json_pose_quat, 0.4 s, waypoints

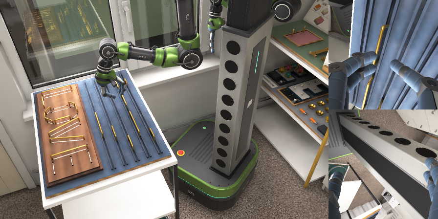R 66 -145 910, -65 27 -71, -76 -20 62, 126, tips 0 -75 146, 12 74 147, -12 74 147. L 287 429 865, -10 -28 -95, 33 90 -30, 21, tips 0 20 145, 12 -19 147, -12 -19 146. Base. Camera -614 1145 1754, 49 -56 -67, -78 -62 -5
{"right": {"position": [0.066, -0.145, 0.910], "rotation": [0.125, 0.686, -0.621, -0.358], "gripper": 0.126, "thumb": [0.000, -0.075, 0.146], "index": [0.012, 0.074, 0.147], "middle": [-0.012, 0.074, 0.147]}, "left": {"position": [0.287, 0.429, 0.865], "rotation": [0.027, -0.173, -0.973, 0.149], "gripper": 0.021, "thumb": [0.000, 0.020, 0.145], "index": [0.012, -0.019, 0.147], "middle": [-0.012, -0.019, 0.146]}, "base": [0.000, 0.000, 0.000]}

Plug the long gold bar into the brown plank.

{"right": {"position": [0.065, -0.145, 0.910], "rotation": [0.126, 0.686, -0.621, -0.358]}, "left": {"position": [0.270, 0.410, 0.856], "rotation": [0.042, -0.257, -0.954, 0.150], "gripper": 0.022, "middle": [-0.012, -0.018, 0.146]}}
